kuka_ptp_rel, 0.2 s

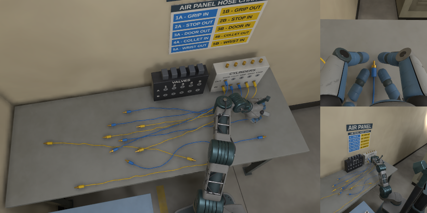R joints -32 60 34 69 60 38 150, 518 -363 72, -11 -72 -68, -63 58 -52, 32, tips 0 -26 158, 25 0 158, 0 26 157, -26 0 157. Torso joints 382. Base. Camera 176 332 1226, 43 -16 -89, -33 -94 1

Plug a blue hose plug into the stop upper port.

PTP_REL {A1 -1.60, A2 2.04, A3 1.30, A4 1.73, A5 -2.00, A6 -1.60, A7 3.28}
GRIP(32.3)
